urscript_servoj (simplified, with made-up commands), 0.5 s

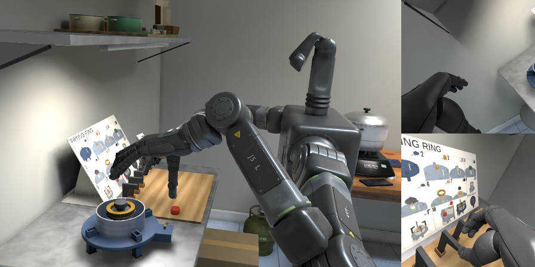R joints 87 30 -99 98 38 -103 138, 557 -192 1007, 38 -4 -93, 40 -89 21, 23, tips 15 28 125, 24 65 126, 6 66 125, -10 40 66, -21 39 60. L joints 12 81 28 133 75 -84 38, 372 363 1222, 30 0 -95, -95 0 -30, 96, tips 15 12 123, 21 -106 124, 4 -106 125, -13 -107 122, -28 -104 102. Torso joints 358. Base. Camera 182 963 1510, 13 -95 -28, -99 -16 5
right: servoj([1.5129, 0.5210, -1.7303, 1.7189, 0.6690, -1.8001, 2.4172])
right: rq_move(194)
right: set_thumb([0.015, 0.028, 0.125])
right: set_index([0.024, 0.065, 0.126])
right: set_middle([0.006, 0.066, 0.125])
right: set_ring([-0.010, 0.040, 0.066])
right: set_little([-0.021, 0.039, 0.060])
left: servoj([0.2029, 1.4075, 0.4931, 2.3204, 1.3025, -1.4593, 0.6657])
left: rq_move(0)
left: set_thumb([0.015, 0.012, 0.123])
left: set_index([0.021, -0.106, 0.124])
left: set_middle([0.004, -0.106, 0.125])
left: set_ring([-0.013, -0.107, 0.122])
left: set_little([-0.028, -0.104, 0.102])
set_torso([0.358])
set_base([0.000, 0.000, 0.0000])

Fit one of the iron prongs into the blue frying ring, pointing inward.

right: servoj([1.4694, 0.5905, -1.6235, 1.4748, 0.7601, -1.7778, 2.4513])
right: set_little([-0.021, 0.039, 0.059])
left: servoj([0.2027, 1.4061, 0.4939, 2.3197, 1.3019, -1.4601, 0.6643])
